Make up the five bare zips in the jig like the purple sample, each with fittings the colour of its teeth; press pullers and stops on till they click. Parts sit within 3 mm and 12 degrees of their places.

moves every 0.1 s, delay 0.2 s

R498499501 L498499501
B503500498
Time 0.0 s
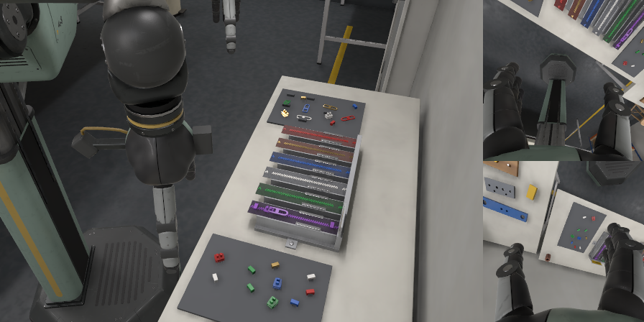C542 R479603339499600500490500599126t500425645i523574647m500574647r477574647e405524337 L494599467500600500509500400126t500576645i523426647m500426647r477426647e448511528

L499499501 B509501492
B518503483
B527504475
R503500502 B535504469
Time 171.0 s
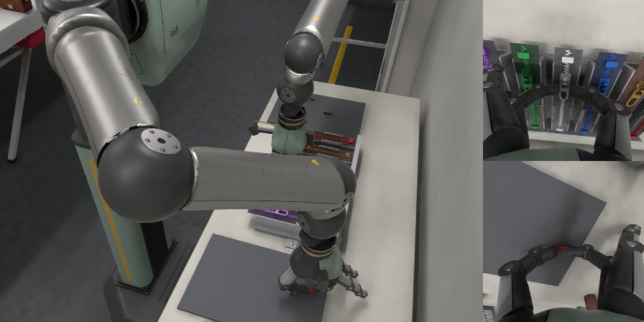C542 R535685360504600501599496513010t500483629i523593637m500511631r477596635e476575330 L528673431499600494532506595014t500518629i523408638m500487631r477409637e558573496

L507493535500529500500i500494495r500495495e506486530
L509495543501535500500i500496496r500496496e506485536
L509497547501539500500i500497498e504485538
L509499548500540501500r500498499
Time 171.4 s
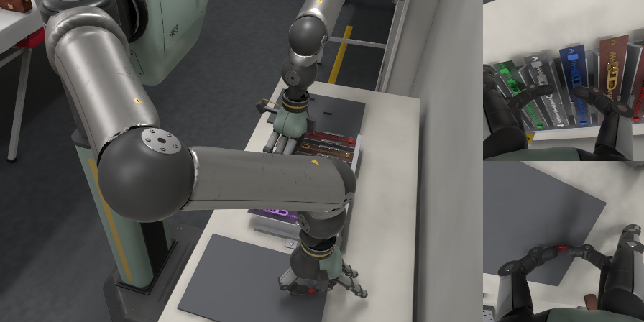C542 R535685360504600501599496513010t500483629i523593637m500511631r477596635e476575330 L531669446497600495568505573026t500523629i523399630m500479631r477400630e561566509

L509499547500540501500
L510500549501541500500
L510499547501540500500
L509500547500540500500e492490539
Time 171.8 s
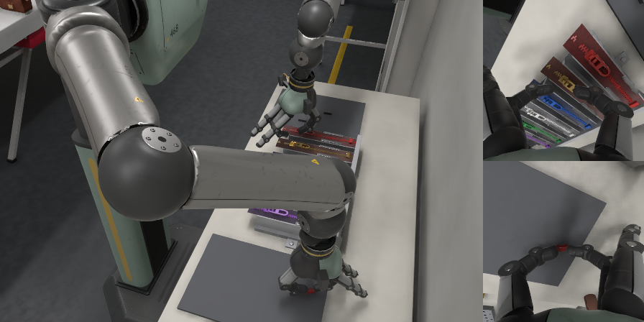C542 R535685360503600501599496513010t500483629i523593637m500511631r477596635e476574330 L535669464495600498596505527027t500523629i523397629m500479631r477397629e562563524

L509500548500541500500
L510499548500541500500e487500547
L510499546500540500500e484507549
L510500549500541500500
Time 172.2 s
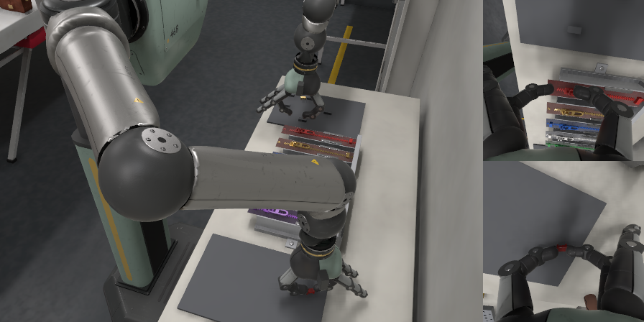C542 R535685360504600501599496513010t500483629i523593637m500511631r477596635e476575330 L539669485496600501594504467027t500523629i523397629m500479631r477397629e558558543

L509500547500540500500e476506548
L510500547500541500500e472510547
L509502546500540500500
L509506545500539500500
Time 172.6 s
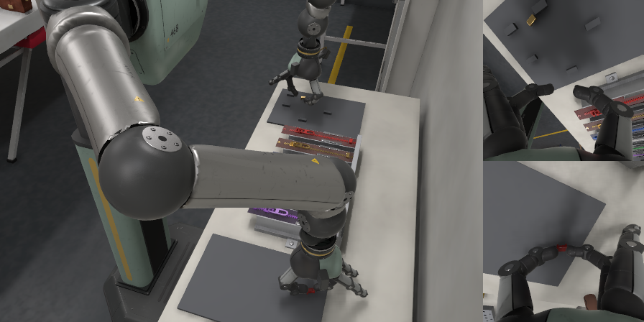C542 R535685360503600501599496513010t500483629i523593637m500511631r477596635e476575330 L545669508498600503551504414027t500523629i523397629m500479631r477398629e545562571

L509512541500537499500e470515533
L506519531500528499500e477515523
L504523522500519500500e487514513
L503518511500511500500e495511505
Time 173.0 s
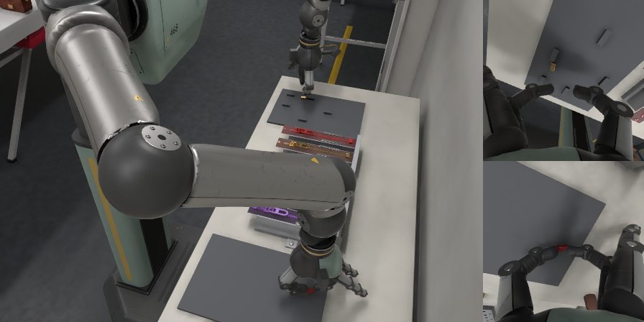C542 R535685360504600501599496513010t500483629i523593637m500511631r477596635e476574330 L549673525500600504505504400027t500523629i523397629m500479631r477397629e534566584

L500512503e499509501
L499506500e502504499
hold
L499499500
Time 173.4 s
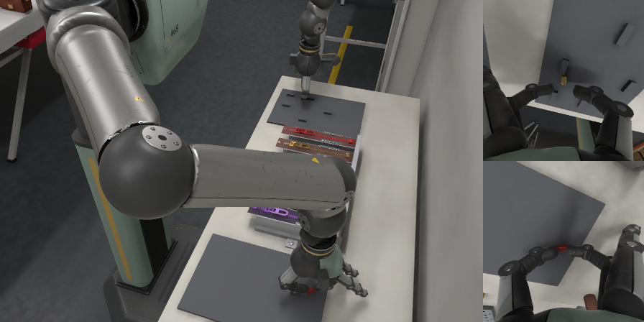C542 R535685360503600501599496513010t500483629i523593637m500511631r477596635e476575330 L550681529500600503491503400027t500523629i523397629m500479631r477398629e530572587

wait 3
L499499499
hold
L499499499
hold
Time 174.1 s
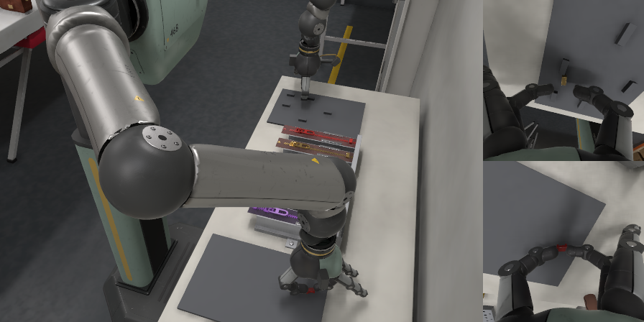C542 R535685360503600501599496513010t500483629i523593637m500511631r477596635e476575330 L550681529500600504491504400027t500523629i523397629m500479631r477397629e530572587

hold
L500504502500502500500t500498500m500502500
L501509503500503500500t500499500
L501511503500502500500t500498499i500502502m500503498r500502502
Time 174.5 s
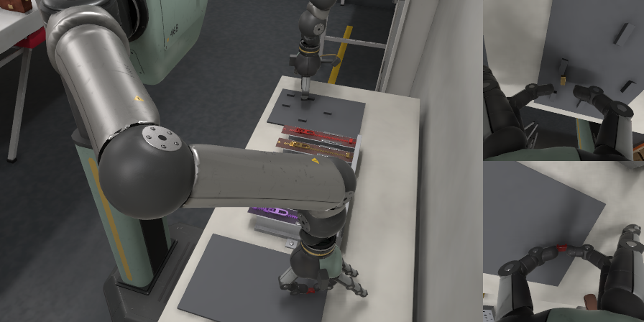C542 R535685360503600501599496513010t500483629i523593637m500511631r477596635e476575330 L550681529500600503490503401026t500523629i523397629m500479631r477397629e531572587

L500510501t500497500i500500499m500502500r500500499
L499506500t500499500i500501500m500503499r500501500e501506499
L499503500i500499499m500500501r500499499e499508500
Lt500497500m500503500e500503500
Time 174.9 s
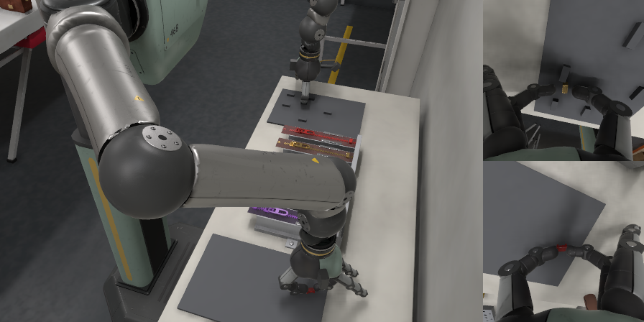C542 R535685360503600501599496513010t500483629i523593637m500511631r477596635e476575330 L551686530500600504488504401022t500521629i523399631m500482630r477399631e531573586

Lt500496500m500504500
Lt500495500m500505500
Lt500496500m500504500
Lt500496500m500504500
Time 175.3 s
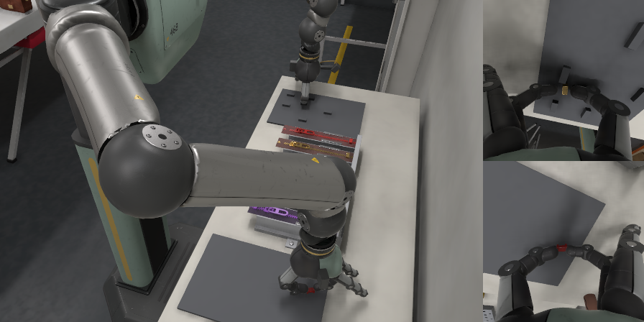C542 R535685360503600501599496513010t500483629i523593637m500511631r477596635e476574330 L551686530500600503489503401016t500518629i523400631m500485630r477400632e531575587

Lt500497500m500504500
Lt500496500m500504501
Lt500496500m500504501
Lt500498500m500502500
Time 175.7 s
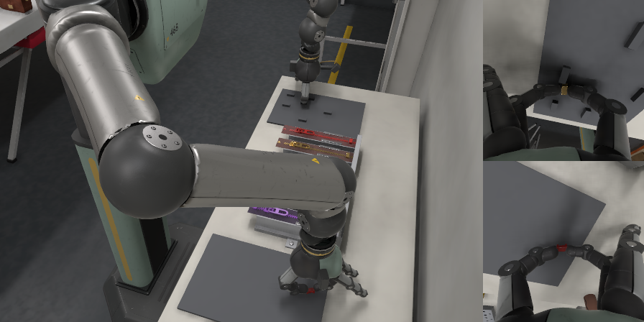C542 R535685360503600501599496513010t500483629i523593637m500511631r477596635e476574330 L551686530500600503489503401008t500515629i523400631m500489630r477400631e531575587

Lt500499499i500499499m500503498r500499499
L499500500i500501501m500503497r500501501
Lt500498498i500502502m500505497r500502502
L499499500i500503502m500504498r500503502
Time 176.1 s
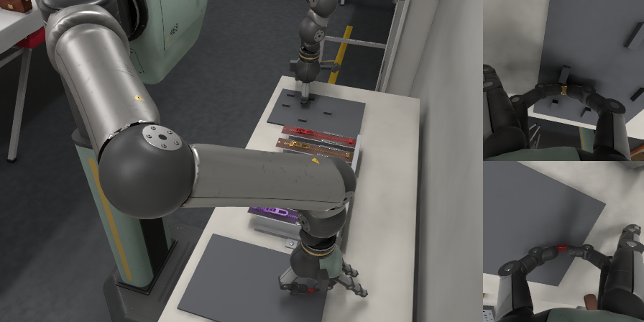C542 R535685360503600501599496513010t500483629i523593637m500511631r477596635e476574330 L551686530500600503489503401005t500513629i523400631m500491631r477400632e531575587

hold
L498498499
L497499498i500505503r500504503
L497499496i500505504r500505504
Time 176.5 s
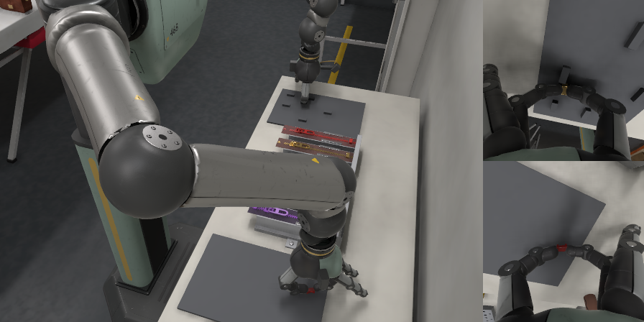C542 R535685360503600501599496513010t500483629i523593637m500511631r477596635e476574330 L550686530500600504489504401004t500513629i523403634m500491630r477404634e531575587

R499499500 L496499494
R499495500 L495499493
R499490500 L495500494
R499483500 L495500495r500500499
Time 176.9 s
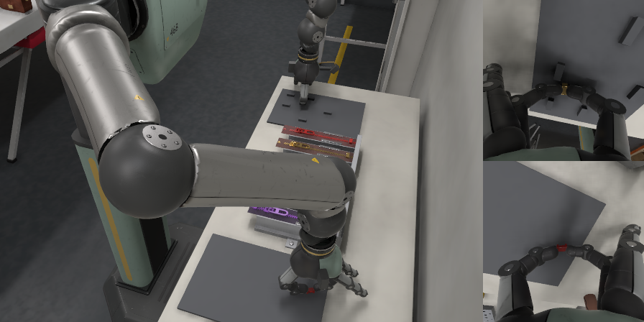C542 R535685360503600501599497513010t500483629i523593637m500511631r477596635e476574330 L549686527500600503488503401004t500513629i523408637m500491630r477408638e532575586

R499476502500499500500 L496500496
R499465508500498500500 L497500497i500500499r500501500
R499457517500495500500 Lt500498499m500503499
R498459534500491500500 Lt500499500i500499500m500501500r500500501
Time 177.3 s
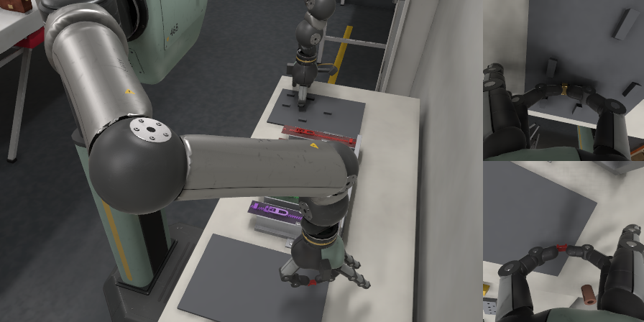C542 R535676361504600501599496514010t500483629i523593637m500511631r477596635e474571329 L548686525500600504488504401004t500513629i523408638m500491630r477409638e533575584

R497469550500487501500 L499499500t500501500i500499500m500499500
R498482561500484501500e534488519 L499498500
R499493565500483501500e542484527 L499495500t500501500r500501500
R498499566500482500500e545487533 L499491501t500502500i500497498m500499500
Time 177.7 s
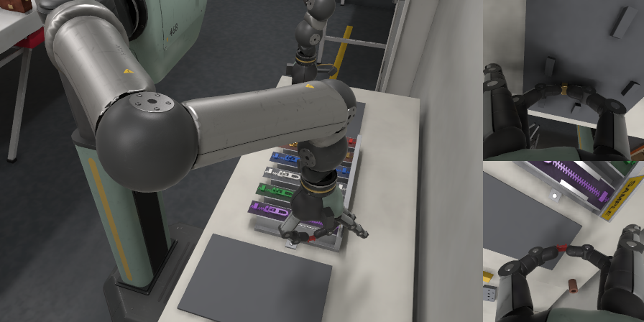C542 R535660377504600501595496529010t500483629i523593637m500511631r477596635e478565330 L548686525500600504489504401006t500514629i523407637m500490631r477408638e534575584

R497499564500483500500e542494534 L500488501t500504500m500497500
R496500564500483500500e542499539 L499491499500494500500t500507500i500493494m500492500r500495497
R497500563501483500500e539501542 L498496499500486500500t500509501i500493494m500490500r500492494
R497499565501482500500 L499496499501477500500t500506500i500492494r500491494
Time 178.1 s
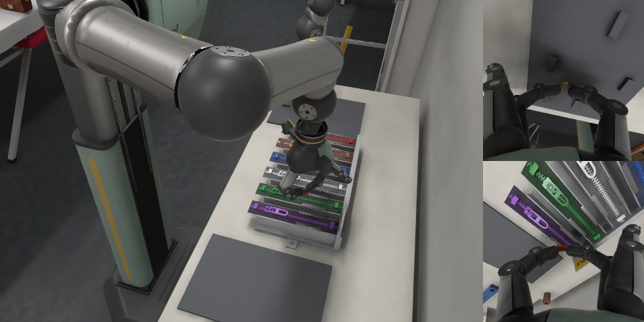C542 R534660406503600501584497554010t500483629i523593637m500511631r477596635e496560344 L548683525500600503490503401011t500516629i523407638m500488631r477409638e533574585

R497499564501483500500 L499496500501469500500i500493494r500493494
R497499564501483500500 L498496500500463499500
R497499562500483500500e527500555 L498496499500460499500i500493494e501498500
R497499565500482500500e523493561 L498496499501458500500i500493494r500498499
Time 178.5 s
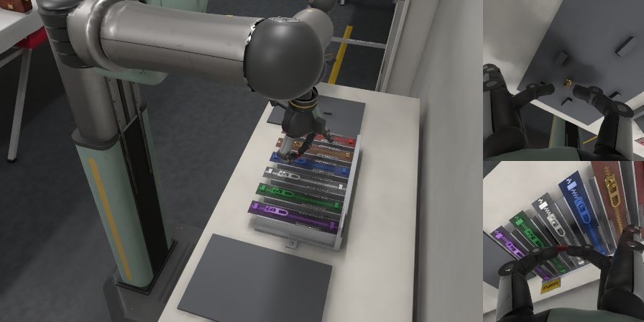C542 R533660435502600503567497574010t500484629i523593637m500511631r477596635e513560364 L548681525499600503528504404026t500523629i523403634m500479631r477400631e533575585

R497501563500483499500e517488563 L499496499501459500500i500496496
R497506561501483499500e512496562 L499497499500459500500i500498498
R498512555501485500500 L499499499500461500500
R498521541501489500500e505522540 L499501499500466500500r500499499
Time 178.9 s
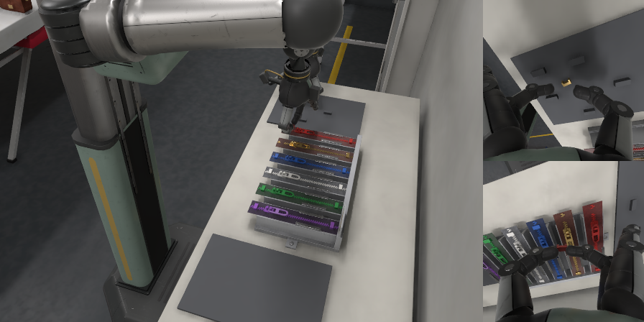C542 R532660463501600503545497589010t500484629i523593637m500511631r477596635e523558391 L547680525497600502580504439027t500523629i523398630m500479631r477398630e532574585

R498525523501493499500 L499501498500475500500r500498498
R498521510 L499500498501483500500
R499513503 L499499498501490499500
R499507500500500500500 L498499499500495499500
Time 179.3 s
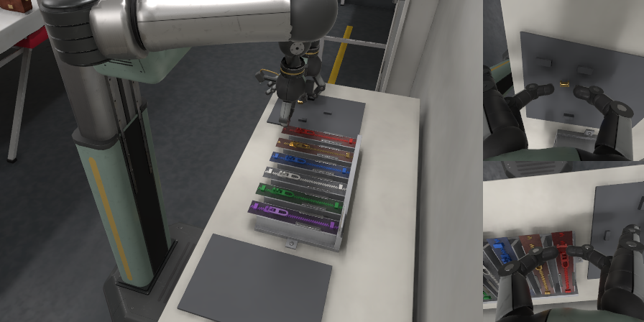C542 R532670479501600503531497595010t500484629i523593637m500511631r477596635e525564409 L547681525496600500598504482027t500523629i523398629m500479631r477399631e531575586

hold
hold
hold
hold
